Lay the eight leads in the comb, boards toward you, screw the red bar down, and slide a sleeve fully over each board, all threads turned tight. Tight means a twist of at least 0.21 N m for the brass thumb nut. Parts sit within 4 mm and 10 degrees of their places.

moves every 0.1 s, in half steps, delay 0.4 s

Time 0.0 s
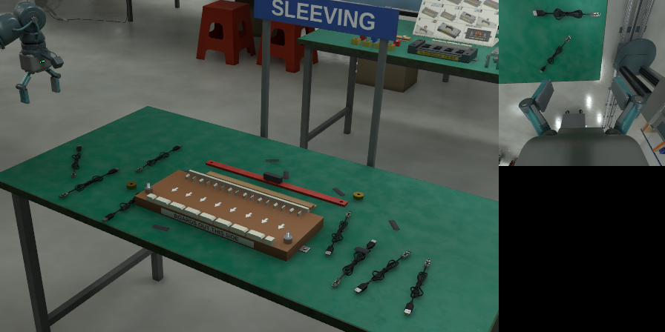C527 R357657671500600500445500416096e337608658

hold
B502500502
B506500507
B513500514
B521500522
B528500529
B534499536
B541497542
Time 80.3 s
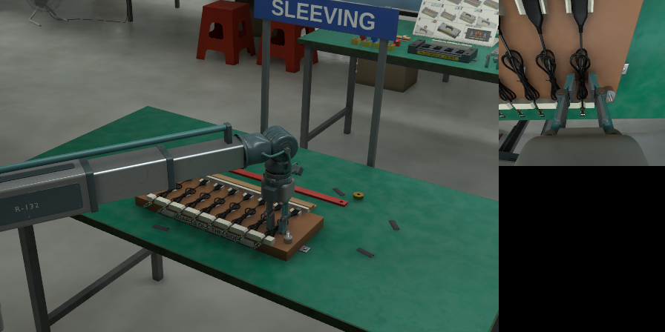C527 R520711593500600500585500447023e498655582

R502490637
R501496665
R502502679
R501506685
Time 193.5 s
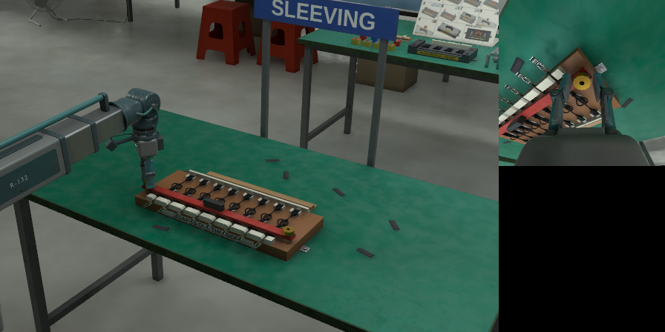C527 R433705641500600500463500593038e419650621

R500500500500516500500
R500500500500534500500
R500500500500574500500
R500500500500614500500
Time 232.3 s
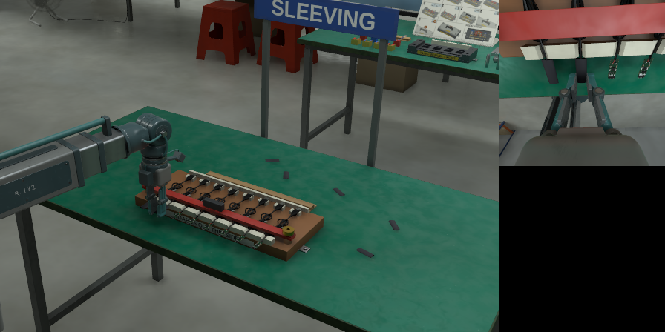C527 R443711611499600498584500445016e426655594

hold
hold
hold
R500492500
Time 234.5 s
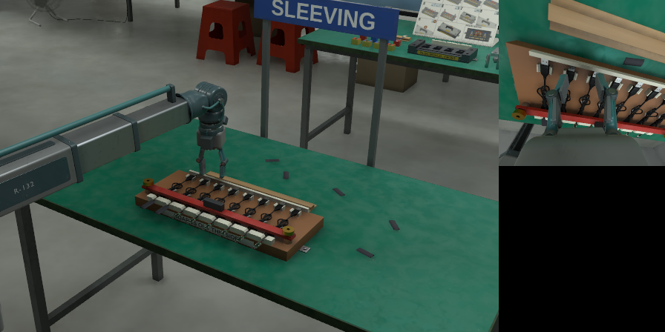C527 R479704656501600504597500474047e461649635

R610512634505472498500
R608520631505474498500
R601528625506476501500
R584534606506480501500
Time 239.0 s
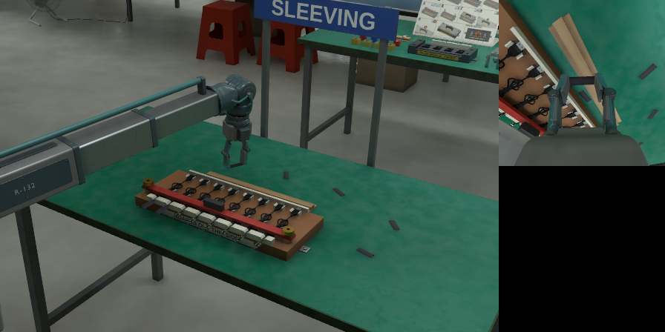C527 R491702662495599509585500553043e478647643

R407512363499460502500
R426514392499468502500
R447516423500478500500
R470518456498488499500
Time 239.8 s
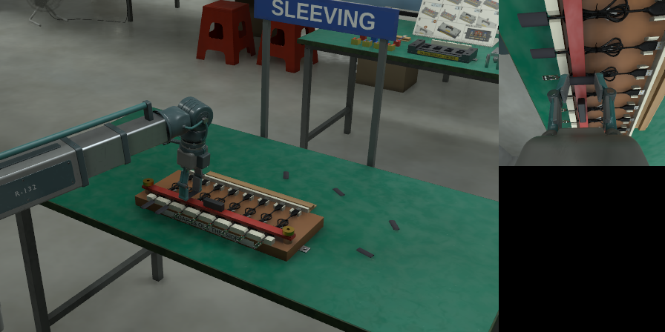C527 R463704621492599506556500583043e450649603

hold
R500502500500500500510
R500500500500500500509
hold
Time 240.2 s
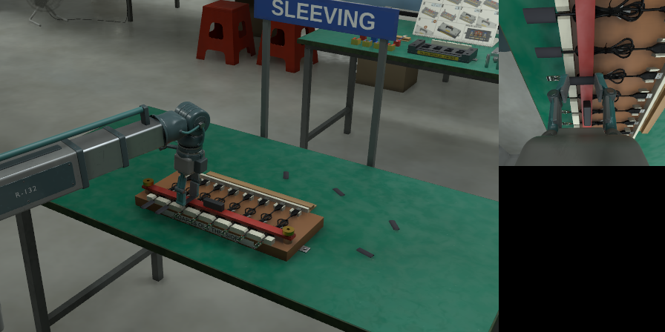C527 R462706620492600505555500584043e448651601

R500500500
R500500500
R500494500500504500500
R500488500500510500500
R499484497498532499500
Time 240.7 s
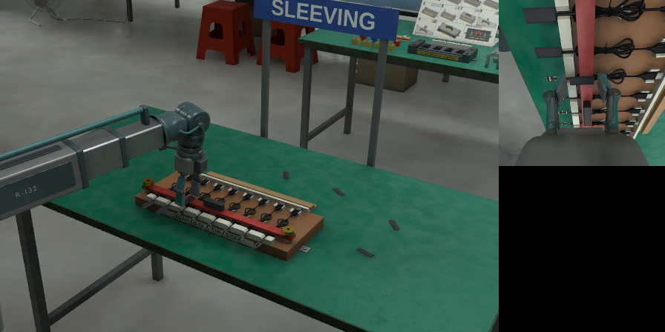C527 R462706620492600505555500584053e448651601

R497488496496560498500
R496490494495594497500
R495492491494620495500
R495496488493636496500
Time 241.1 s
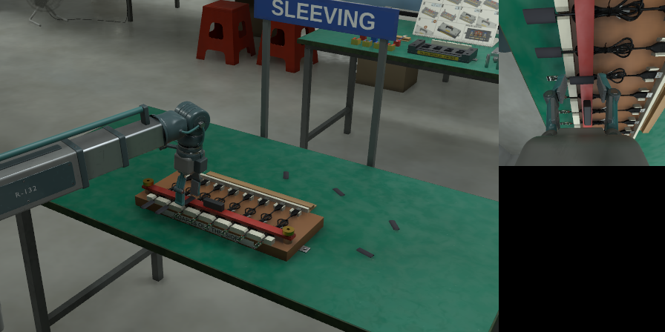C527 R462705620492600505556500583053e448650600

R494498486492644498500
R495502487491642500500
R495502488491634500500
R494504490493610501500
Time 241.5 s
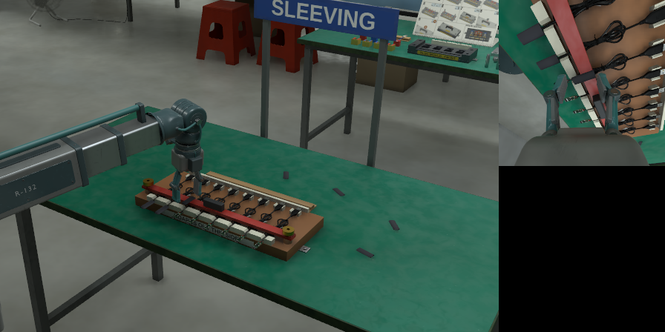C527 R462703619496600505585501553053e445649600

R495508493496582500500
R496516494497550501500
R499524497
hold
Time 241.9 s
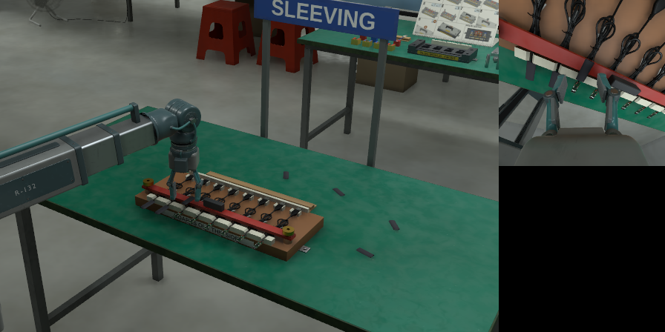C527 R461703617500600502598501480053e442648599

R500514500
hold
R500502500
hold
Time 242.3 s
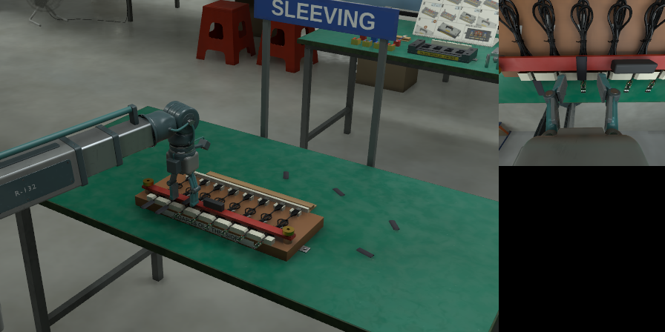C527 R460705616500600500585500447053e442650599

hold
hold
R500500500500500500460
hold
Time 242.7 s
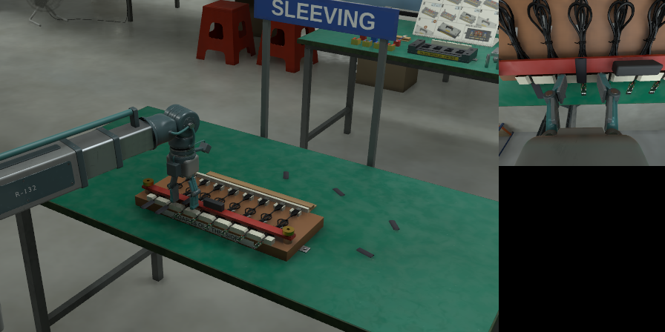C527 R460707616500600500584500446053e442652599

hold
hold
hold
hold
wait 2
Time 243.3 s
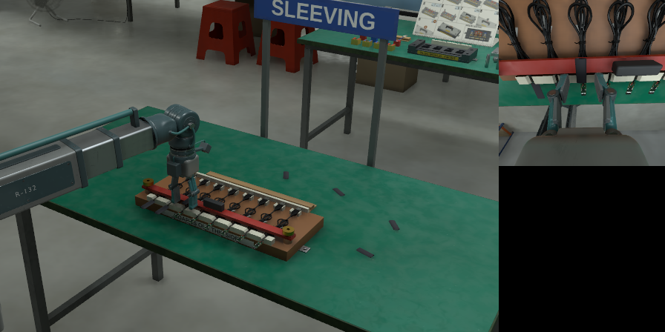C527 R460707616500600500584500446039e442651599

R497498496500500500496
R495494493
R486492478
R474494458
R457498432
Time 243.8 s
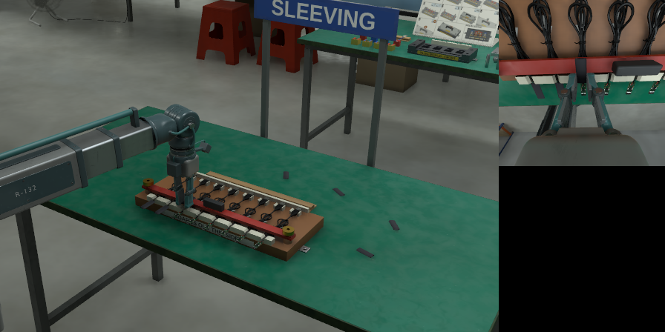C527 R460707616500600500584500446016e442651599

R443500412
R439506406
R446518414
R461528439
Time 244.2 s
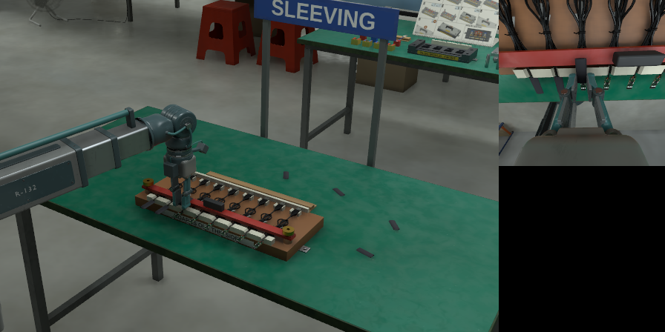C527 R458706612500600500584500446016e440651596

R477532464
R490526484
R498516495
hold
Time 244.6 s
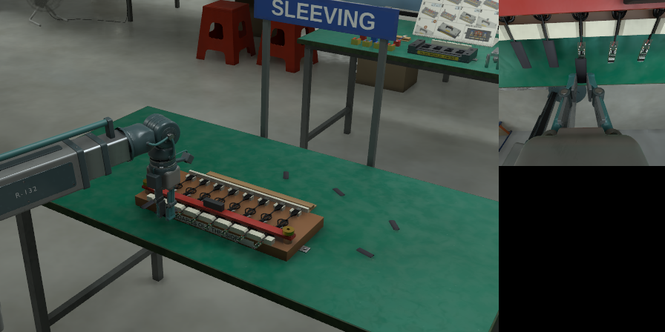C527 R449707598500600501584500446016e431652583

hold
hold
hold
hold
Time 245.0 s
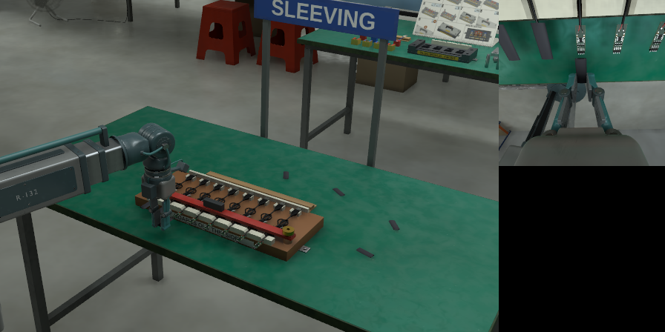C527 R447711595500600500584500446016e428655579

hold
R504500506
R508500511
R511500514
R509500513
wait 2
R502500501
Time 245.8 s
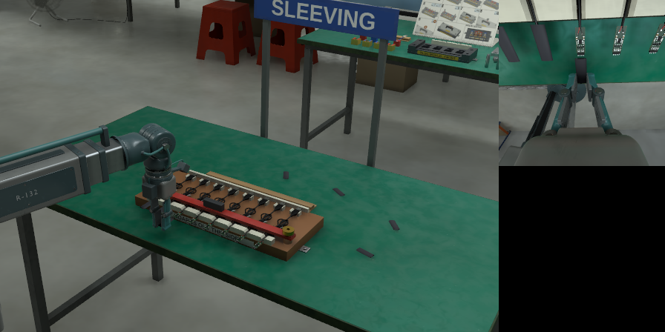C527 R448711596500600500584500446016e428655580

R499500497
R496500494
R494500490
hold
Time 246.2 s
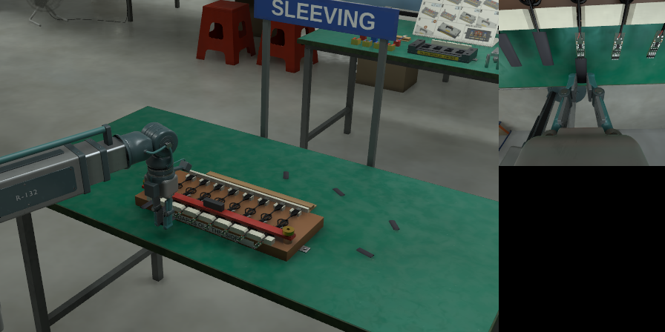C527 R448711597499600500584500446016e429655581

hold
hold
hold
hold
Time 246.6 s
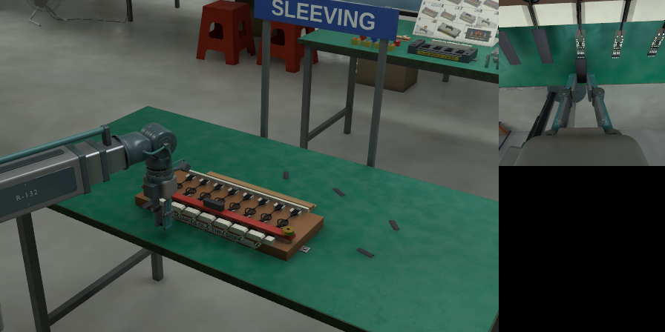C527 R448711596500600500584500446016e429655580

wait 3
R501500503
R503500504501500498500
R505500507
R507500508
R506500510
hold
hold
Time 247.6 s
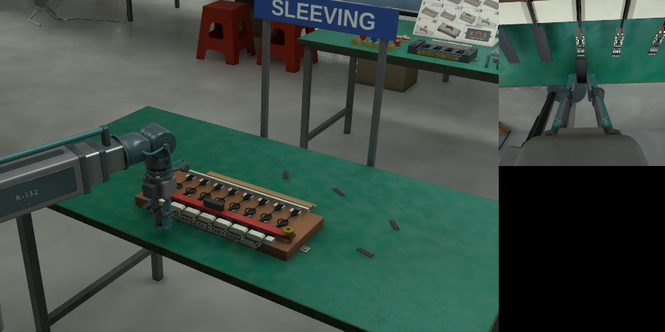C527 R448711596500600500584500446016e428655580

hold
hold
R505500507
R509500513
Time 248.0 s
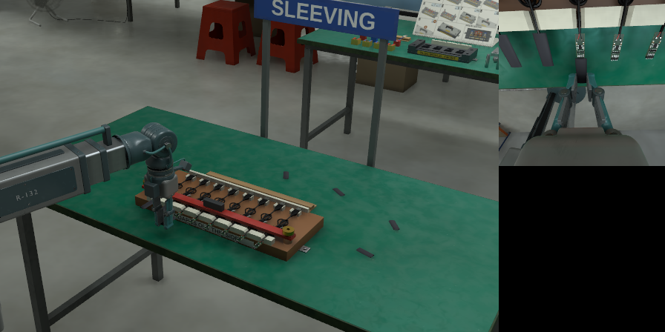C527 R449711597501600501584500446016e429655581

R514500522499500502500
R516500526
R518500527
R518500527
R514500522
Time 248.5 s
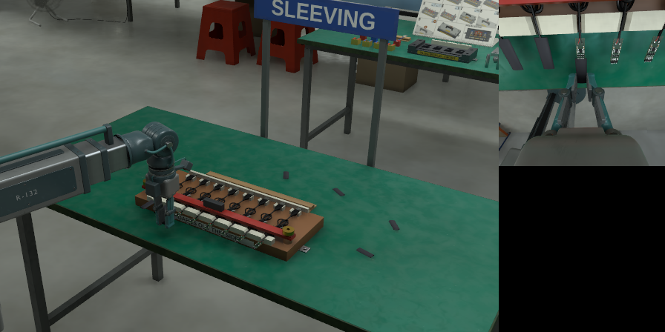C527 R450711598501600501584500446016e430655582

R510500516
hold
R503500504
hold
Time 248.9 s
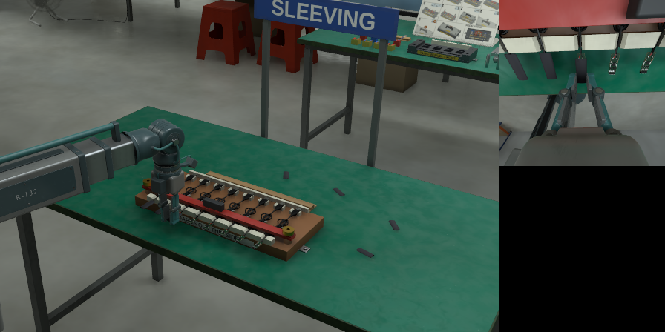C527 R452711602500600500584500446016e433655586

hold
R500500500500500500531
hold
hold
hold
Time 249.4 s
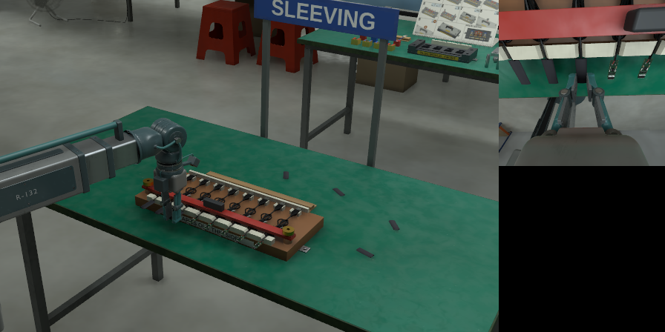C527 R453711604500600500584500446016e434655588

hold
hold
R500498500
R500486500
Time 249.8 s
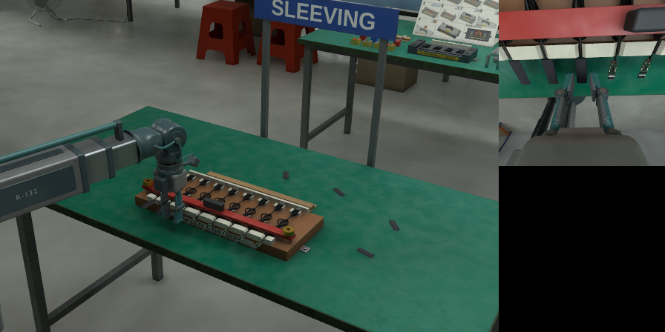C527 R453711604500600500584500446033e434655588

R503472504
R513452511
R529438523
R555440547
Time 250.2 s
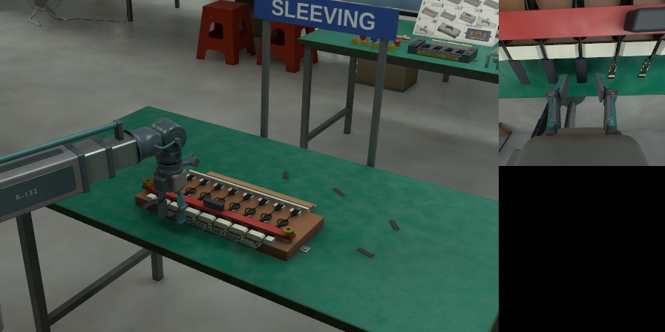C527 R453711604500600500584500446047e434655588

R584450570
R608466593500498500500
R626480606
R632490612
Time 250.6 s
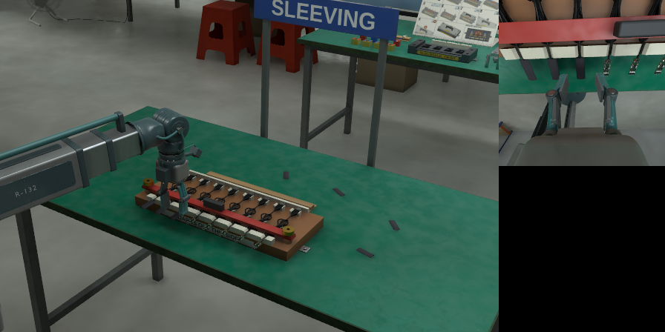C527 R456704606500600500584500446047e436650589

R636498613500498500500
R637502616
R635506615
R631520611
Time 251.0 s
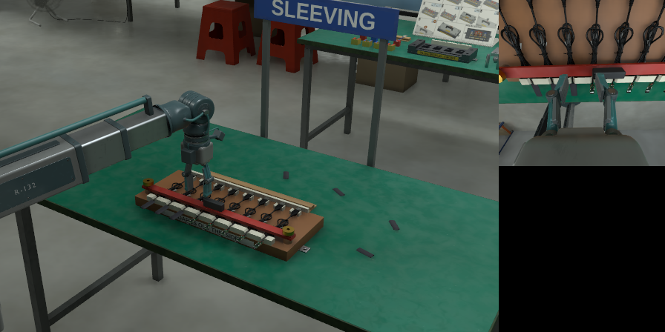C527 R472699620500600500584500446047e451644602

R618538600501498498500
R595564580
R568580556
R538568532
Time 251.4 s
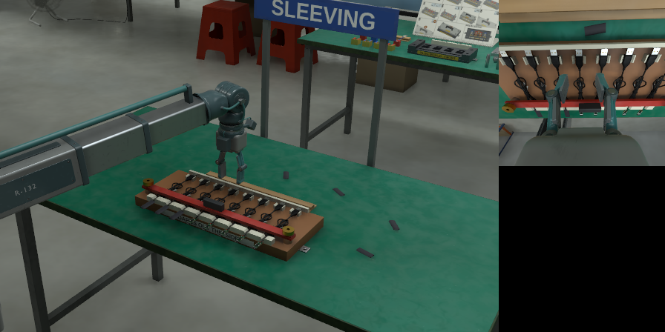C527 R493699638499600500585500447047e472644620

hold
R506516505
R502504501500500500500
hold
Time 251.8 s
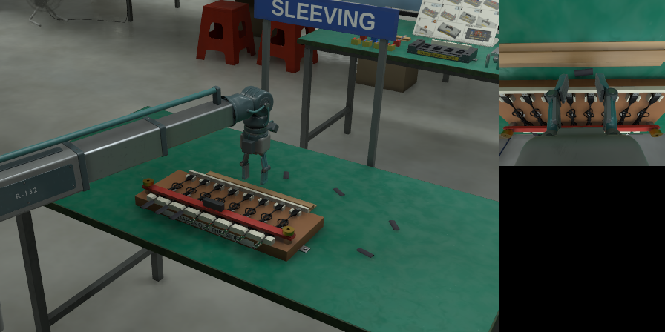C527 R508708650500600500585500448047e488651634

R500500500
hold
hold
R492508489500500500508
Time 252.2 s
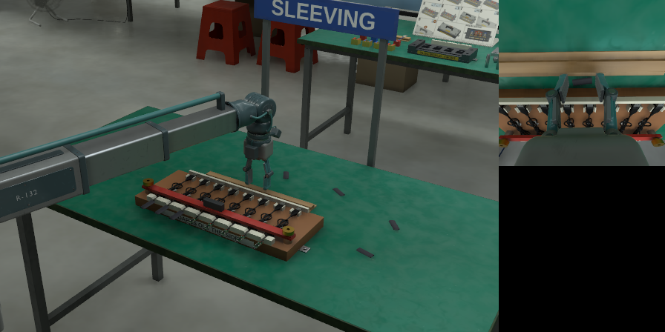C527 R509712652500600500585500448047e490655635

R486516478500502500500
R480524468
R481528466
R485528475
R491528487
R495522496
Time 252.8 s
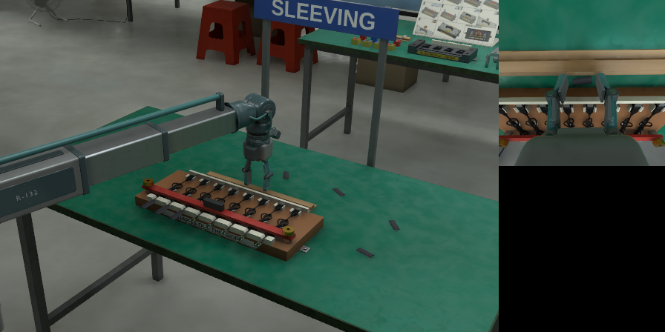C527 R509713650500600500585500448053e490656634

R498518499
hold
hold
hold
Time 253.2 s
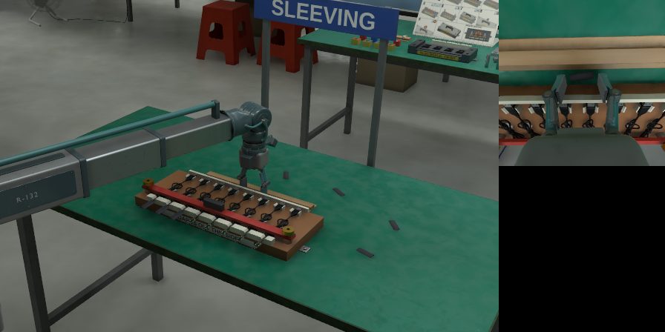C527 R506717646500600500585500447055e487660630

hold
R500486500
R502472501
R506464510
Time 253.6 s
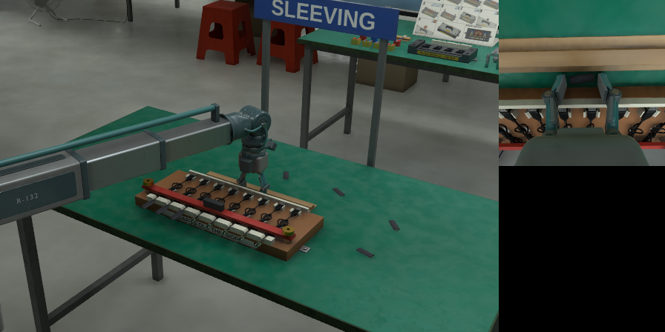C527 R506719646500600500585500447055e487662630

R513466520
R517474528
R520478532
R515484523
hold
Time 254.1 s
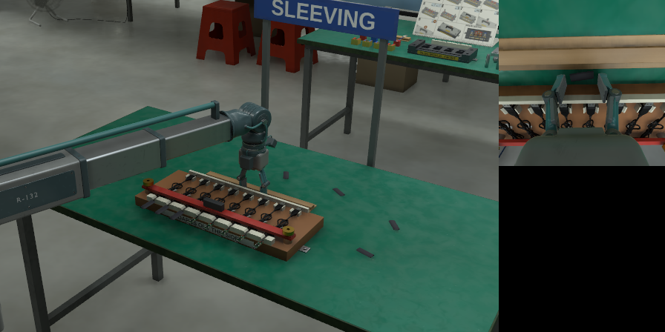C527 R506716646500600500585500447055e487659630

hold
hold
hold
hold
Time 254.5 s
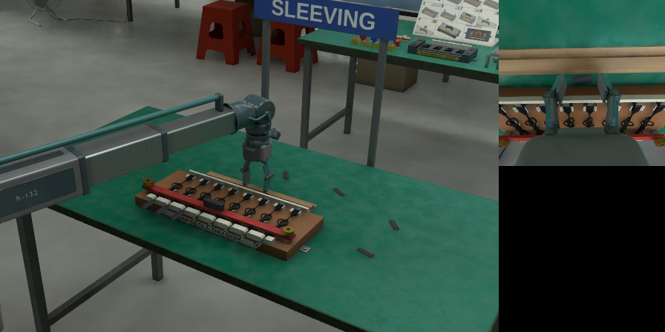C527 R509712651500600500585500447055e490656635

hold
R494508490
R487516480
R482524473
R481528471
R486530480
R491528487
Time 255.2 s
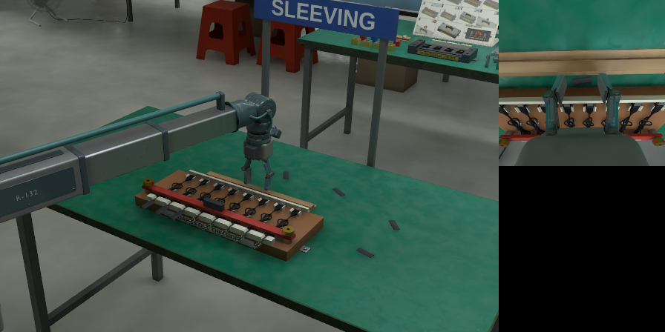C527 R509712651500600500585500447055e490655635

R495524496
R498518499
R500510500
hold
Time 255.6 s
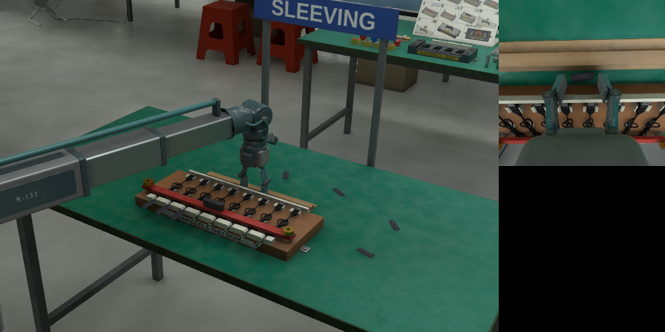C527 R506716647500600500585500447055e487659631

hold
hold
R500486500
R502472501
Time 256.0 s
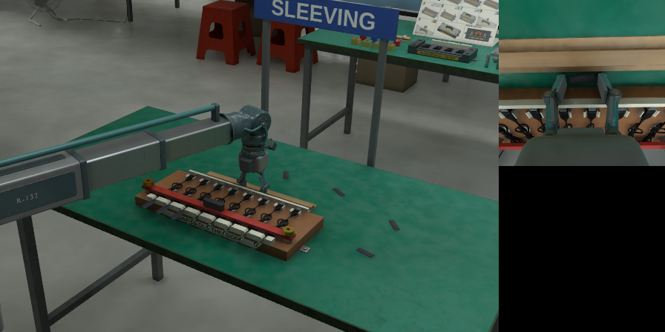C527 R506719646500600500585500447055e487662630

R506464510
R513466520
R517474528
R520478532
R515484523
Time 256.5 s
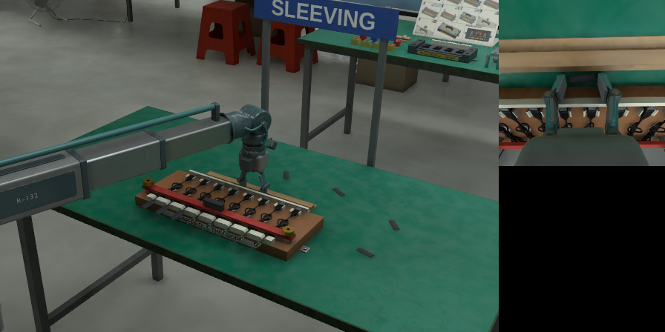C527 R506718646500600500585500447055e487660630

hold
hold
hold
hold
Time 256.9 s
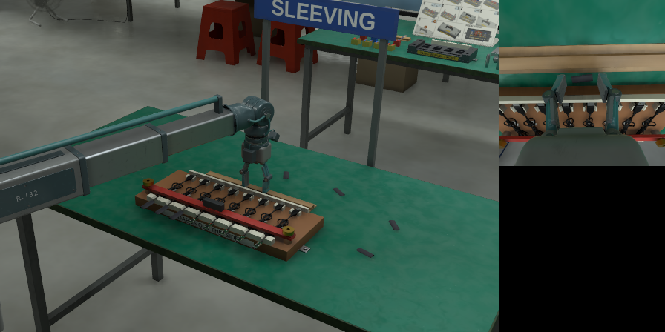C527 R508713650500600500585500447055e489656634

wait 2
R494508490
R487516480
R481524471
R479528470
R485528477
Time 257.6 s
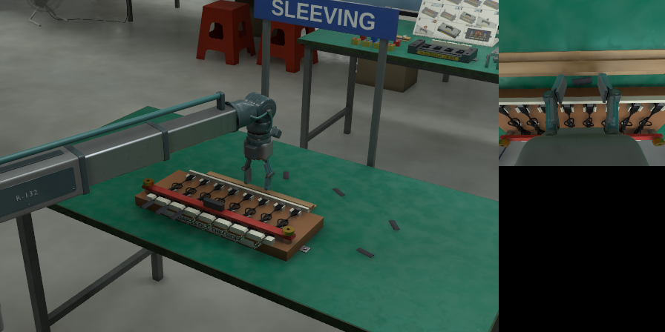C527 R509712651500600500585500447055e490655635

R491528487
R498524495
R498518499
R500510500
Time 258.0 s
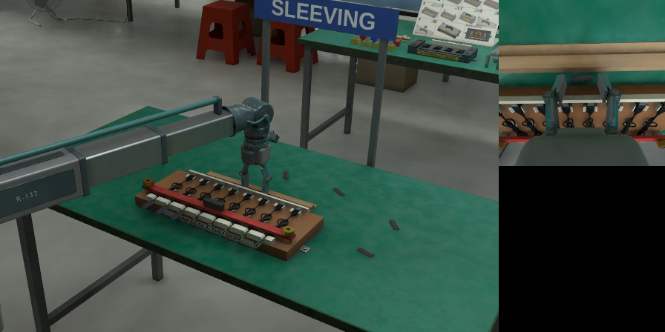C527 R507715648500600500585500447055e488658632

hold
hold
hold
R500500500500500500487
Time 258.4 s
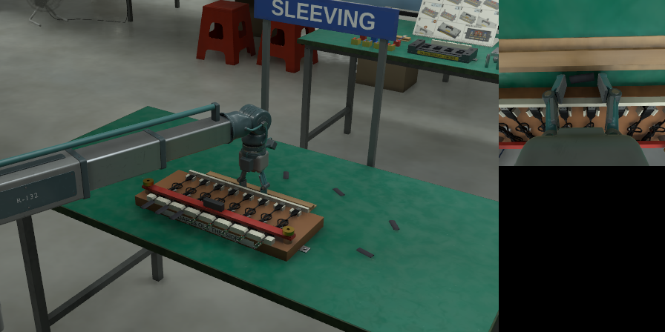C527 R506719646500600500585500447055e487661630

hold
hold
hold
hold
hold
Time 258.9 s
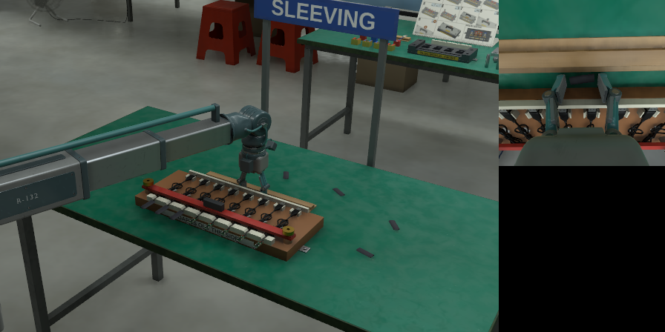C527 R506719646500600500585500447055e487662630

R500498500500500500496
R500482500
R500460500
R500432500
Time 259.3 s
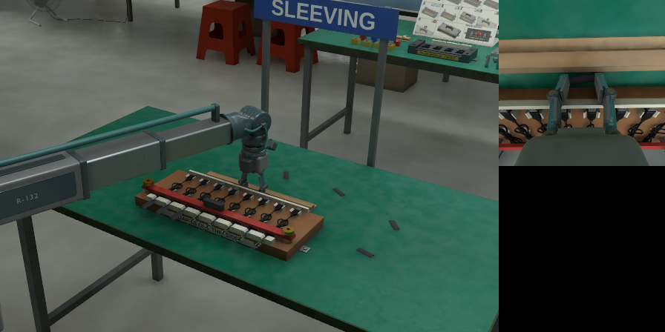C527 R506719646500600500585500447045e487662630

R498414499
R490420493500490500500
R474434485500476500500
R449454468500450500500
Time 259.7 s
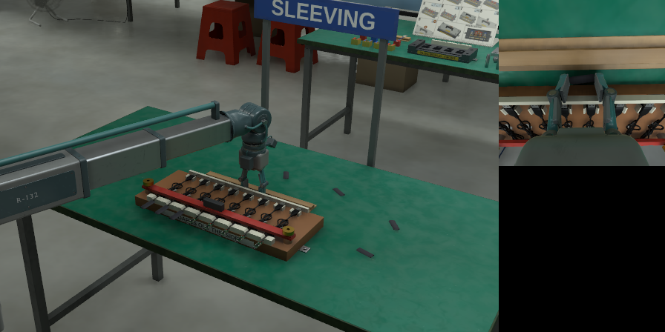C527 R506716646500600500585500447044e487660630

R421464452500426500500
R396476436500402500500
R378484427500386500500
R370494421500376500500
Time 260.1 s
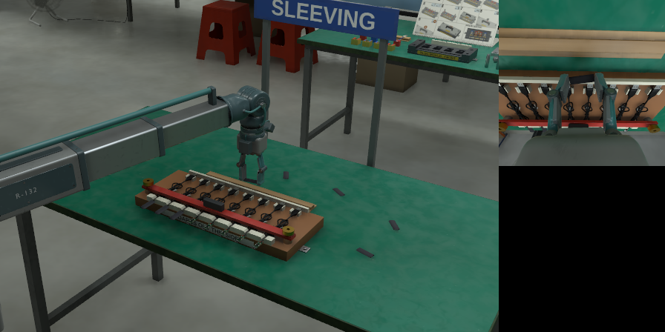C527 R504704645500600500588500453044e486649629

R366502419500372500500
R373510422500378500500
R385516430498388499500
R411522445498412499500
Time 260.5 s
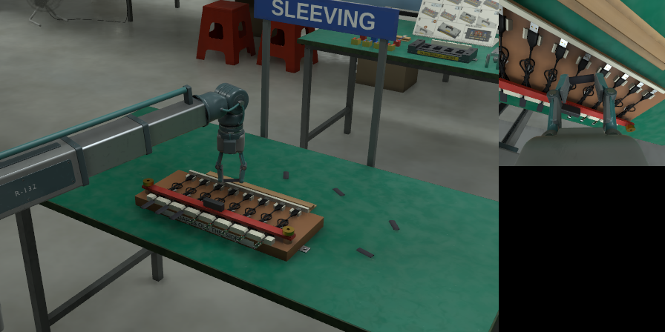C527 R488700635500600500600500503044e472645621

R438528463497438501500
R466528479499464502500
R485524490
R495516496
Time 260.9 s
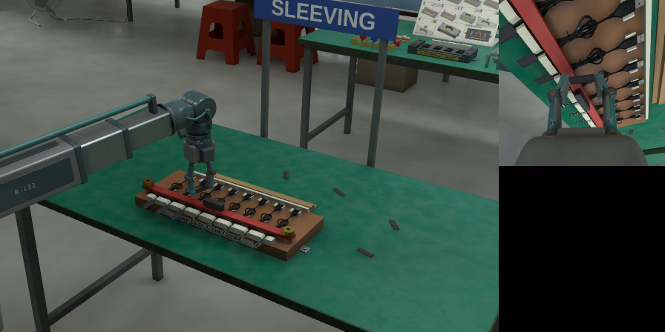C527 R469701623501600500578499563044e452646608

hold
R500504500
hold
hold
